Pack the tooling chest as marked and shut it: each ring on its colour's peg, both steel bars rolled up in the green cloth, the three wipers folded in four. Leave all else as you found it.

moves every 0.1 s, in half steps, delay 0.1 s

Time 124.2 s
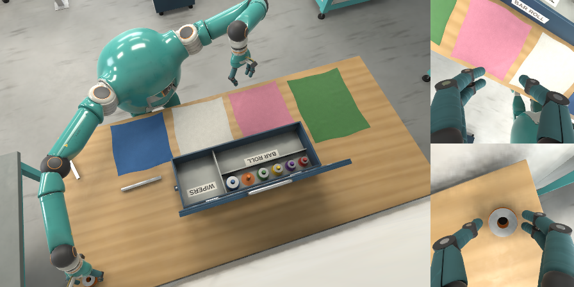C567 R382787233500594466400500500067t500457645i512542647m488542647e363726326 L531742429513598487425501433058t500538645i512463647m488463647e548713500

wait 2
Rt500505500i500495500m500495500
hold
Rt500505500m500495500
Rt500505500i500495500m500495500
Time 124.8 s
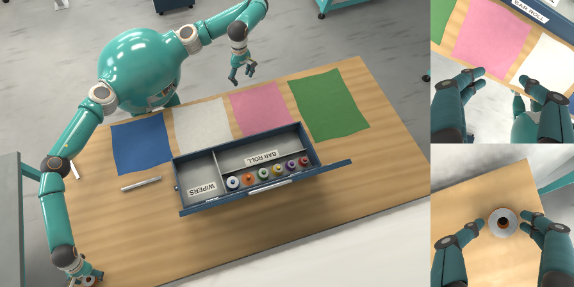C567 R382787234500594466400500500059t500461645i512538647m488537647e363726326 L531742429513598487425501433058t500538645i512463647m488463647e548713500

Rt500505500i500495500m500495500
Rt500505500i500495500m500495500
Rt500505500i500495500m500495500
Rt500505500i500495500m500495500
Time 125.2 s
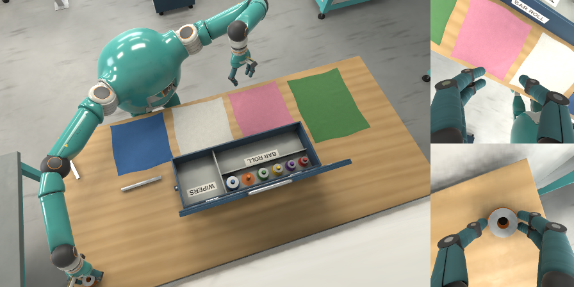C567 R382787234500594466400500500049t500467646i512533647m488532647e363726326 L531742429513598487425501433058t500538645i512463647m488463647e548713500

Rt500505500i500495500m500495500
Rt500503499i500498499m500498499
Rt500509498i500493498m500494499
Rt500515496i500488497m500489497
Rt500517495i500487497m500487497
Ri500486497m500486497
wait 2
R500480500t500516496
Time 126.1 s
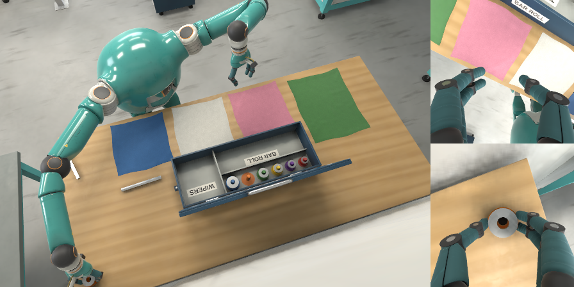C567 R382787233500594466400500500043t500470645i512530646m488530646e363726326 L531742429513598487425501433058t500538645i512463647m488463647e548713500

R499458503
R500434512
R504422524
R508420538
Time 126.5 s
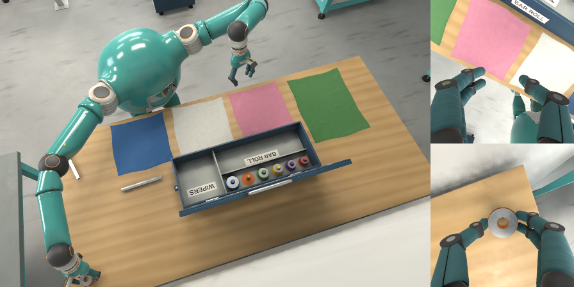C567 R382777235500594466400500500043t500470645i512530646m488530646e360722328 L531742429513598487425501433058t500538645i512463647m488463647e548713500

R513428549
R526444557500498500500
R537460567502496499500
R543472572502492499500
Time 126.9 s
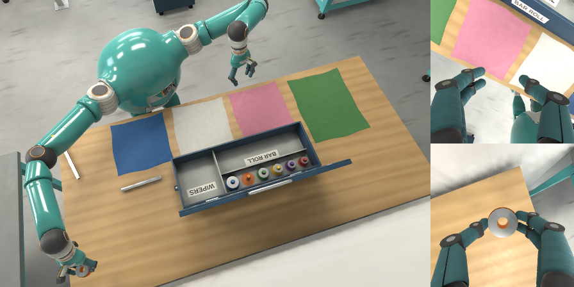C567 R386763246500594465400500499043t500470645i512530646m488530646e350717333 L531742429513598487425501433058t500538645i512463647m488463647e548713500

R546478573502488499500
R548482574502488499500
R551486574502488499500
R551490574502488499500
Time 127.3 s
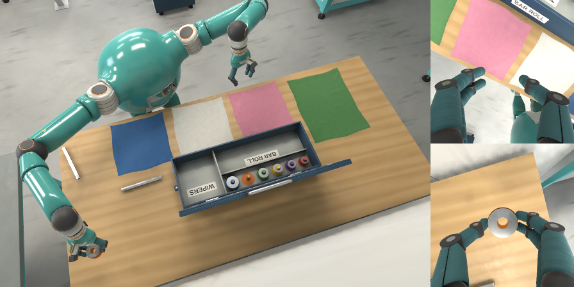C567 R395759260503594465400500492043t500470645i512530646m488530646e345717337 L531742429513598487425501433058t500538645i512463647m488463647e548713500

R550490572503490501500
R551488574501490502500
R551488574500488500500
R550488572502488499500
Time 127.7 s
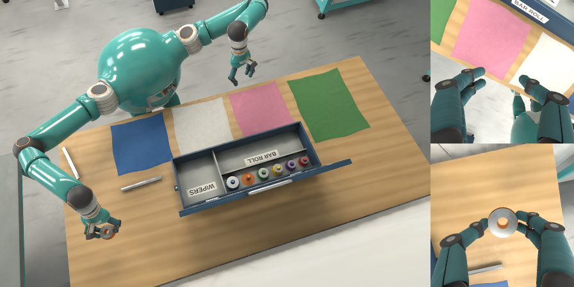C567 R407757278505594465401499483043t500470645i512530646m488530646e342716339 L531742429513598487426501433058t500538645i512463647m488463647e548713500

R550488572502490499500
R550490572502490499500
R551488574502490499500
R551488574502490499500e520484494
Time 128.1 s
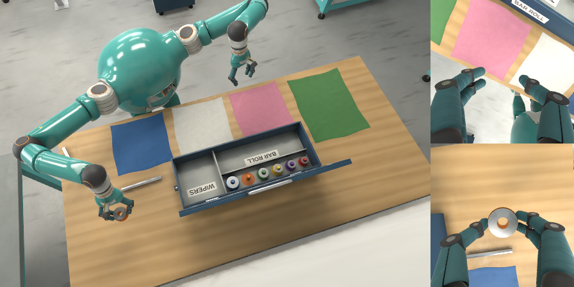C567 R416755292508594466403500477043t500470645i512530646m488530646e343716338 L531742429513598487425501433058t500538645i512463647m488463647e548713500

R551488570500488500500
R556488571500488500500
R559492569503490501500
R564492561503488501500
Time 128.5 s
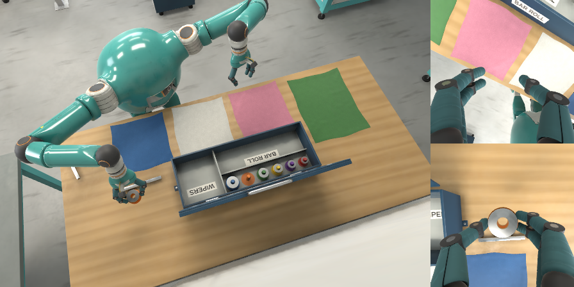C567 R427752308511594467405500469043t500470645i512530646m488530646e348712336 L531742429513598487425501433058t500538645i512463647m488463647e548714500

R568494556500486500500
R572494551500486500500
R573496545502484499500e565476486
R577498540502484499500e569476488
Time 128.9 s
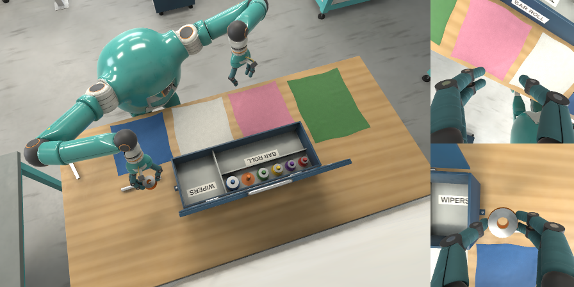C567 R444751322514594469409500459043t500470645i512530646m488530646e364707331 L531742429513598487426501433058t500538645i512463647m488463647e548714500

R581498535500482500500e574478489
R583500532500482500500
R582500527499484498500
R584500526499484498500
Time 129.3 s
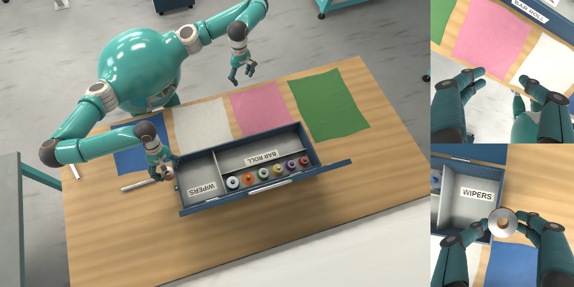C567 R461751330518594471415500447043t500470645i512530646m488530646e380703329 L531742429513598487426501433058t500538645i512463647m488463647e548713500

R586500525500482500500
R585502523500482500500
R583504524501482497500e573494509
R584506522501482497500
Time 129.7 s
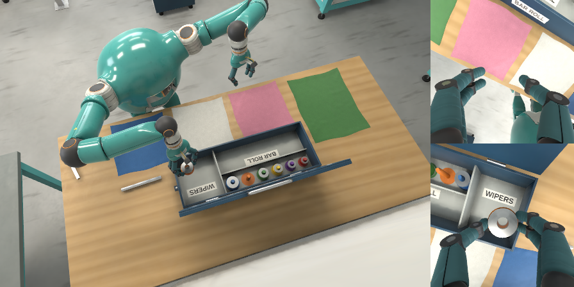C567 R480752335521594474423500437043t500470645i512530646m488530646e398702330 L531742429513598487426501433058t500538645i512463647m488463647e548713500

R584506519499482498500
R586510515500484500500
R587512512499486498500
R585518509499488498500
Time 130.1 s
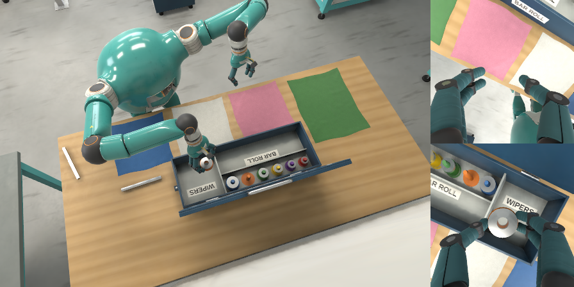C567 R496753339524594476430500428043t500470645i512530646m488530646e410703333 L531742429513598487425501433058t500538645i512463647m488463647e548713500

R584522504499488498500
R585524502499486498500
R581526499499486498500
R564520499499490498500
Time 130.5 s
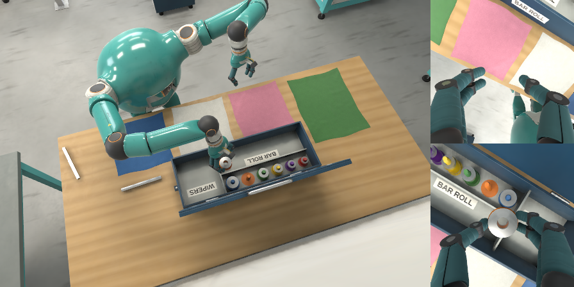C567 R517759341527594479439500421043t500470645i512530646m488530646e430710339 L531742429513598487426501433058t500538645i512463647m488463647e548713500

R547512498499492498500
R524504501
R507500500
hold
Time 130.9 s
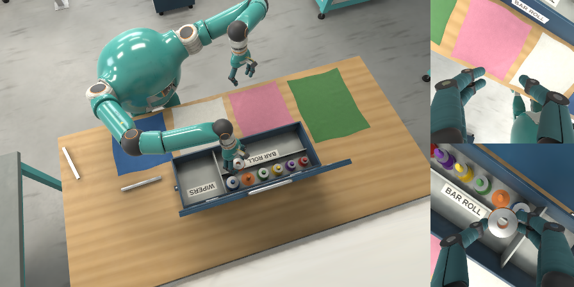C567 R526762341528594480442500418043t500470645i512530646m488530646e435712342 L531742429513598487425501433058t500538645i512463647m488463647e548713500

hold
R507506496
R519512490
R530520483
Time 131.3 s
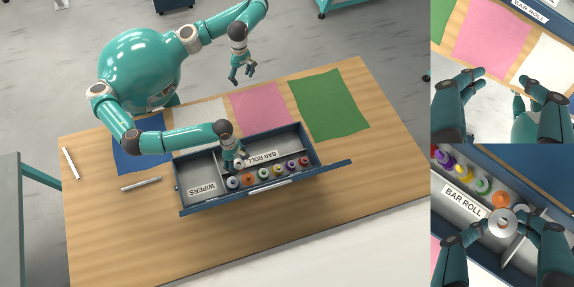C567 R527763340528594480442500418043t500470645i512530646m488530646e437713343 L531742429513598487425501433058t500538645i512463647m488463647e548713500

R538524477
R542528477
R539528479
R526528485
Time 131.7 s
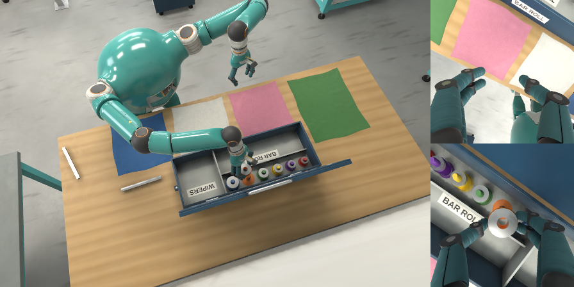C567 R535768335528594480442500418043t500470645i512530646m488530646e445719349 L531742429513598487426501433058t500538645i512463647m488463647e548713500

R515522490
R507512496
hold
R498506501
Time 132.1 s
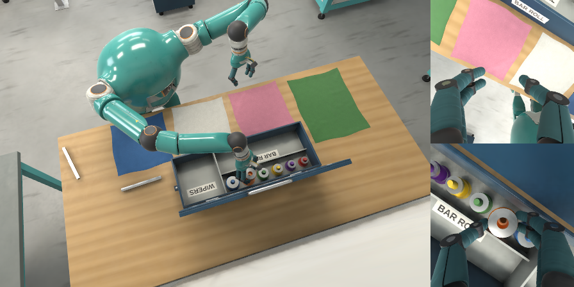C567 R538773333528594480442500418043t500470645i512530646m488530646e447722350 L531742429513598487425501433058t500538645i512463647m488463647e548713500

R498512501
R500516500
R500516500
R500516500
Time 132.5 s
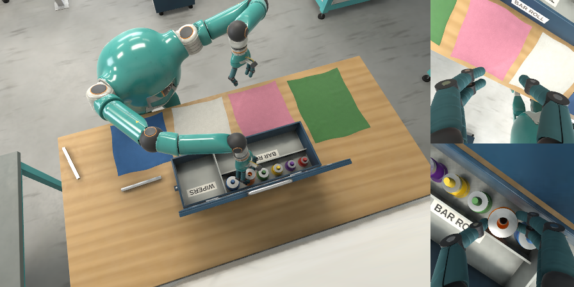C567 R538775333528594480442500418043t500470645i512530646m488530646e447723349 L531742429513598487425501433058t500538645i512463647m488463647e548713500

R501518502
R501516502
R501516502
R501516502
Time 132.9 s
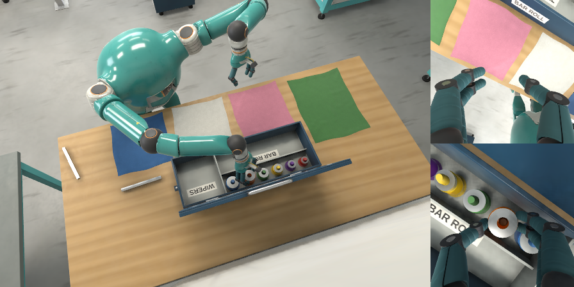C567 R538779333528594480442500418043t500470645i512530646m488530646e447725349 L531742429513598487425501433058t500538645i512463647m488463647e548713500

R501518502
R501516502
R501516502
hold
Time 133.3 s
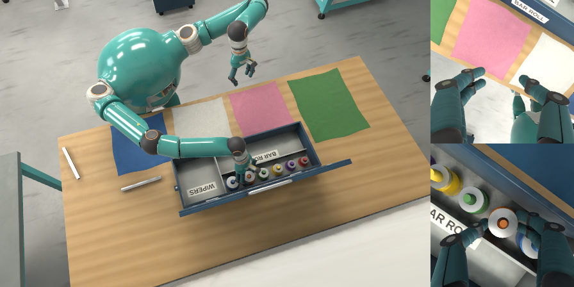C567 R538783333528594480442500418043t500470645i512530646m488530646e447727348 L531742429513598487425501433058t500538645i512463647m488463647e548713500

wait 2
R501500502t500508498i500493499m500493499
Rt500499500i500499500m500499500
Rt500498500i500501500m500501500
Rt500497500i500502500m500502500
